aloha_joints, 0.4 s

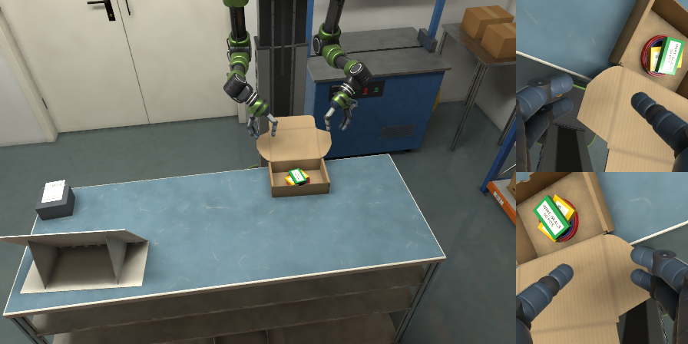R joints 9 -25 126 52 -80 98, 388 -151 997, 26 17 -95, -31 -92 -25, 53, tips 0 -36 145, 12 34 147, -12 34 147. L joints 9 -25 126 52 -80 97, 389 152 997, 26 -17 -95, 31 -92 25, 54, tips 0 36 145, 12 -35 147, -12 -35 146. Torso joints 778. Base. Camera 1712 -319 2055, -72 7 -69, 13 99 -3
[0.162, -0.428, 2.198, 0.910, -1.404, 1.696, 0.43, 0.000, 0.036, 0.145, 0.012, -0.035, 0.147, -0.012, -0.035, 0.146, 0.152, -0.431, 2.202, 0.904, -1.397, 1.706, 0.42, 0.000, -0.036, 0.145, 0.012, 0.034, 0.147, -0.012, 0.034, 0.147, 0.778, 0.000, 0.000, 0.000]

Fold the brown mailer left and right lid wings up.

[0.155, -0.402, 2.172, 0.905, -1.404, 1.707, 0.43, 0.000, 0.036, 0.145, 0.012, -0.035, 0.146, -0.012, -0.035, 0.146, 0.146, -0.405, 2.177, 0.900, -1.397, 1.717, 0.43, 0.000, -0.036, 0.145, 0.012, 0.035, 0.147, -0.012, 0.034, 0.147, 0.778, -0.031, 0.001, -0.051]
